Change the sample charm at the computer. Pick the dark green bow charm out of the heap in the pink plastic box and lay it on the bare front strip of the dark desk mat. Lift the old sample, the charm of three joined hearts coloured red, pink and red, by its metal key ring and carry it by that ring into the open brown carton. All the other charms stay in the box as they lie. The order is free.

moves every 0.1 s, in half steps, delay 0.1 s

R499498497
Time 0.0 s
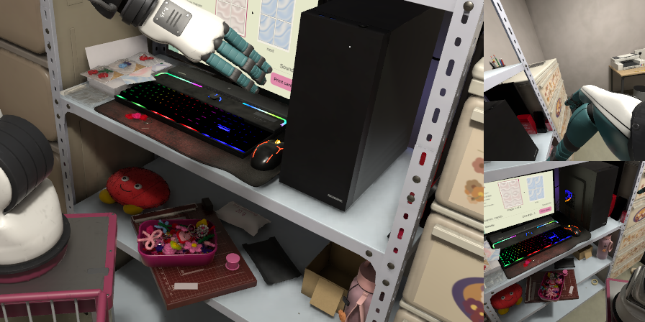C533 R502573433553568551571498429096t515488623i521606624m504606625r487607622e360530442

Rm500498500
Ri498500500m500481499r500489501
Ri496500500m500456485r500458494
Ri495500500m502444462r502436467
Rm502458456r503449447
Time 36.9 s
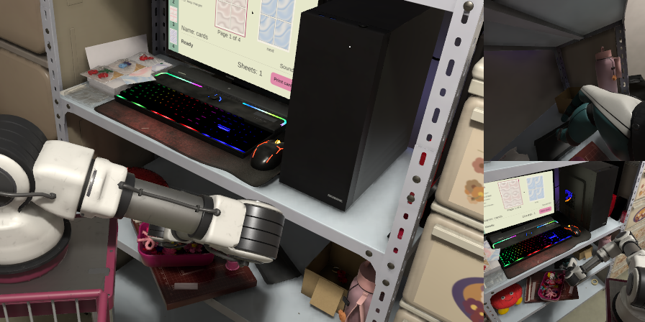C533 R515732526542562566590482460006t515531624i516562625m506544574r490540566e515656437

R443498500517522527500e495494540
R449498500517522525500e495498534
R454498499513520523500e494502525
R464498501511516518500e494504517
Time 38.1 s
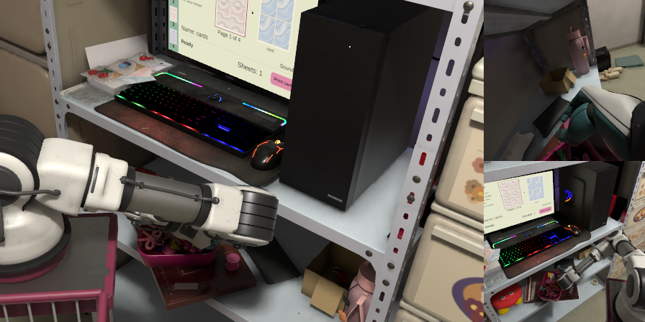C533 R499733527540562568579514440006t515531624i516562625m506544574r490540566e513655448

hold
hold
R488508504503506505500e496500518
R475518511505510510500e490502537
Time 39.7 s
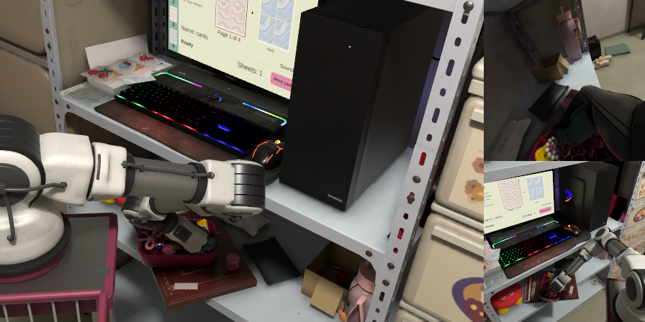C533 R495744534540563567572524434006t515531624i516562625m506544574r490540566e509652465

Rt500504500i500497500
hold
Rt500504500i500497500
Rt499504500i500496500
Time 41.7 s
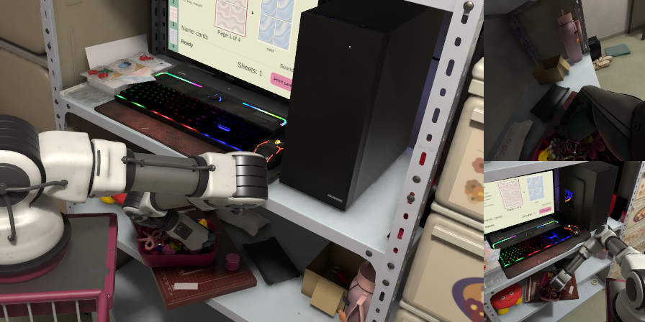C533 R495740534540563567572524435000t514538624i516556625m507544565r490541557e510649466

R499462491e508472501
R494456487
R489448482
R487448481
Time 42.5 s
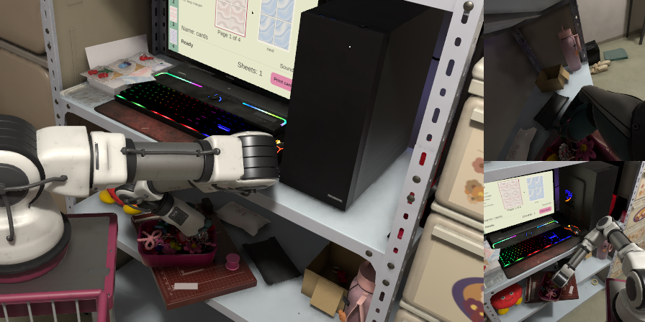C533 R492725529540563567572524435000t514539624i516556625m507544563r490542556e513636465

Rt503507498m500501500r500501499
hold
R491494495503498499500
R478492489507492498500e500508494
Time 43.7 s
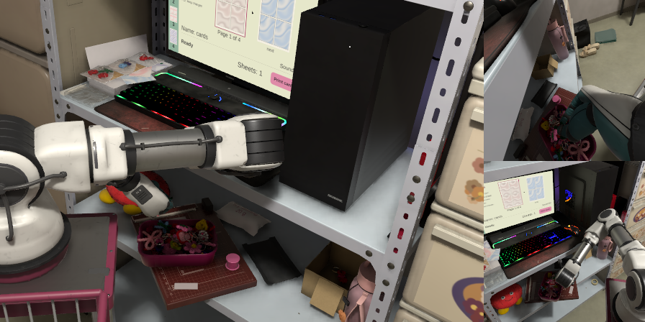C533 R466704522523564574562549438000t515538624i516556625m507545563r490543555e514626465

R449398494494522525500e484398522
R458398494494522519500
R465394492496522513500
R473394493499522508500e477398499
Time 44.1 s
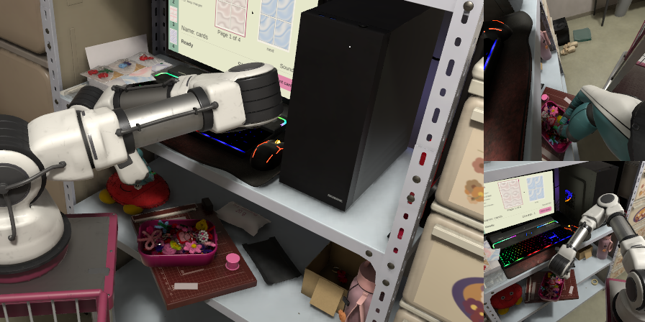C533 R456683521523570567542555428000t515538624i516556625m507545563r490543555e511605470

R482390496503520503500e473388493
R493392502507516498500e478410482
R513398511511512493500e486428472
R535408522513506485500e487430462
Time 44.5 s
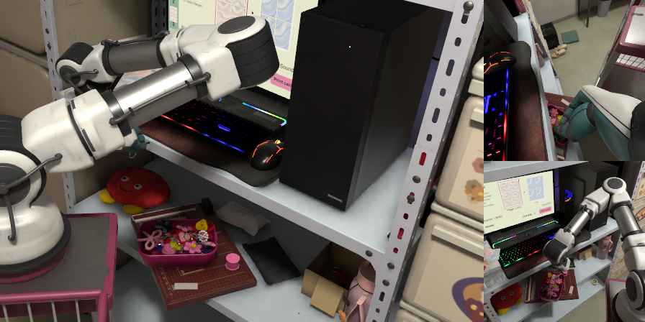C533 R454660520531569566532558425000t515538624i516556625m507545563r490543555e507584469

R550432533516498482500e480420458
R556462540518492483500e489444458
R551492532519492487500e506488470
R535524514516500497500e518524485
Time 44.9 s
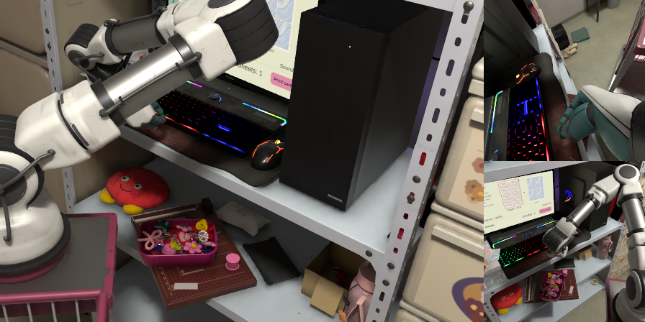C533 R465648528537556574540562433000t515538624i516556625m507545563r490543555e504570460

R521540501512504502500e521536494
R516538497509504503500e519534494
R515530492e516528490
R514522490
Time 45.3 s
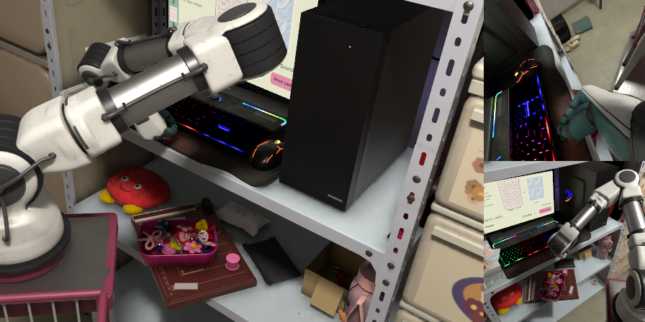C533 R470656529538550578538568437000t516538624i516556625m507545563r490543555e508575458

R513516487502500501500
R513514485
R510510489
hold
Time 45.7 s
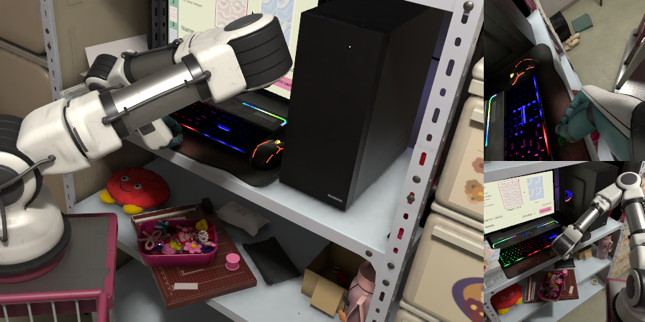C533 R473660527538550578538568438000t519538624i516556625m507545563r490543555e510578454

hold
hold
hold
Rt500507498
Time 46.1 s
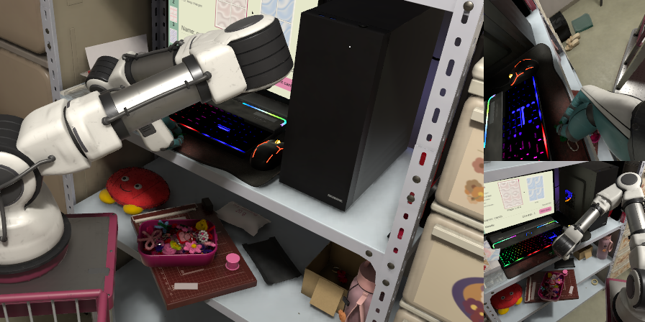C533 R474661527538550578538568438000t517539624i516556625m507545563r490543555e510579454

Rt500503499i501497499
Rt500499500i500501500
R499498497t500497500i499502500
Rt500496500i499504500
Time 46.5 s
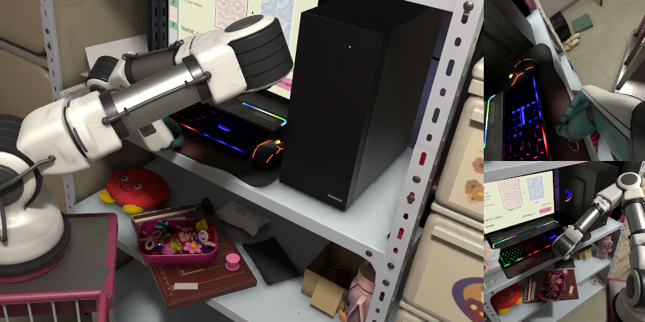C533 R474661527538550578538568438000t517538624i516557625m507545563r490543555e510579454

Rt500493500i499506500m500499503r500499503
Rt499494500r500497506
Rm500499507r500498507
Rr500498506
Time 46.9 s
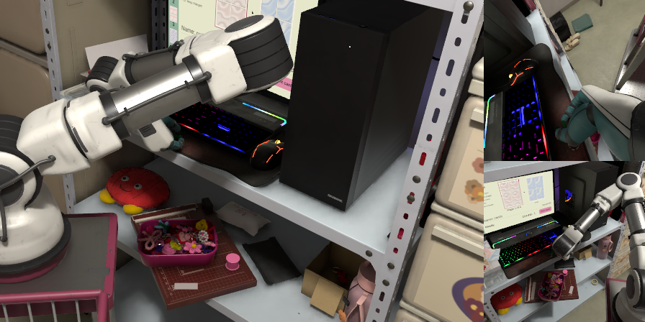C533 R474661527538550578538568438007t516531624i515563625m507544566r490541560e510579454

Rt499499500i500501500m500500503r500500505
Rm500500502
Rm499500502r500500502
hold
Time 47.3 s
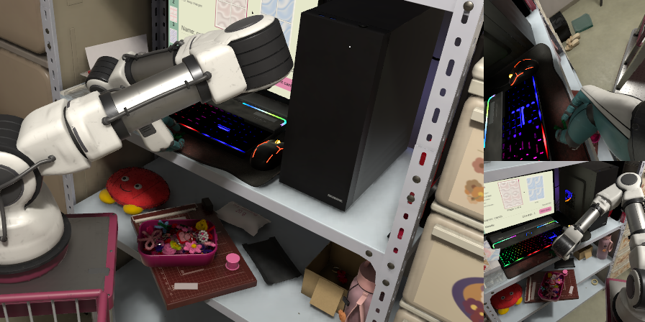C533 R474661527538550578538568438009t515530624i515564625m507544570r490541565e510579454

Rt500498500i500502500m500500502
R509492492498500499500t500493500i500507500m500500502
R523486482497500501500m500500502
R530470474496500501500m500500502e507478441
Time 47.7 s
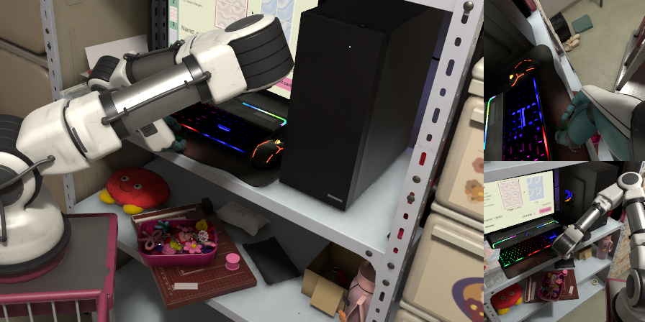C533 R475660526538551577538568437015t515526624i515568625m506544573r490540566e510578453

R530448472494498500500e499464432
R526428473491494497500e487444430
R518414477488492492500e474434439
R511406478485490489500e467432447
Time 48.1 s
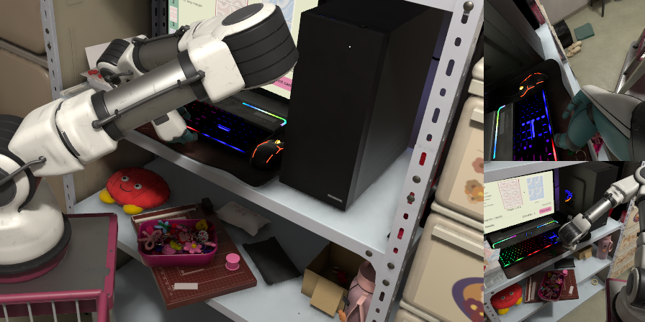C533 R481649520536555575541564434019t515523624i515571625m506544574r490540566e510570439

R508404482485488489500e464436450
R503418484489490490500e469450460
R502440488490492491500e477466473
R500466494
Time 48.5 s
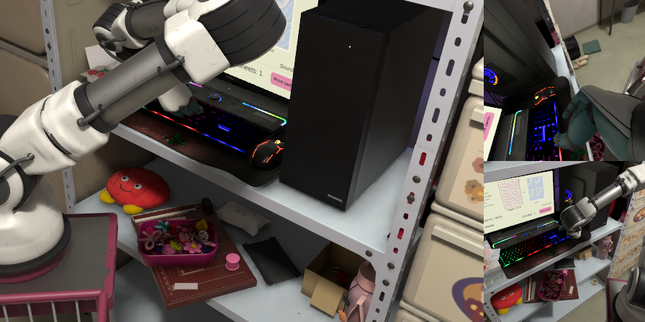C533 R483632517535559573549554432019t515523624i515571625m506544574r490540566e503557428

hold
R499494497
hold
hold
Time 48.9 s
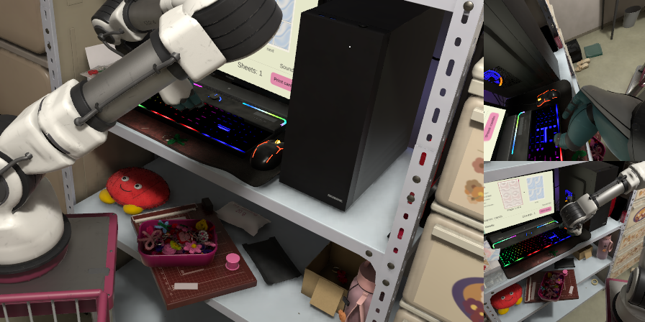C533 R483628516535560572552551432019t515523624i515571625m506544574r490540566e501554426

hold
hold
hold
hold
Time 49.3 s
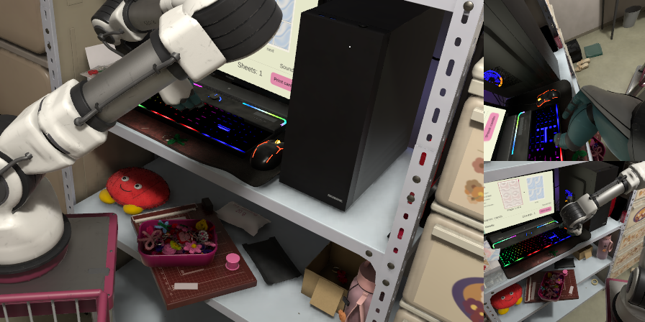C533 R483628516535560572552551432019t515523624i515571625m506544574r490540566e501554426

hold
hold
hold
hold
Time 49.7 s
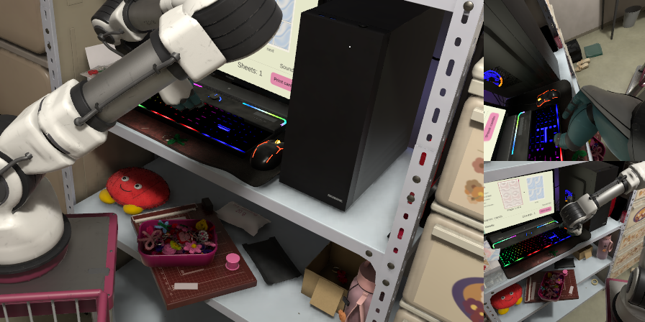C533 R483628516535560572552551432019t515523624i515571625m506544574r490540566e501554426

hold
hold
hold
hold
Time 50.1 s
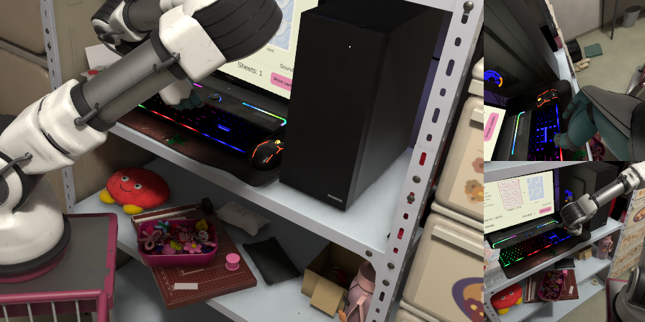C533 R483628516535560572552551432019t515523624i515571625m506544574r490540566e501554426

done
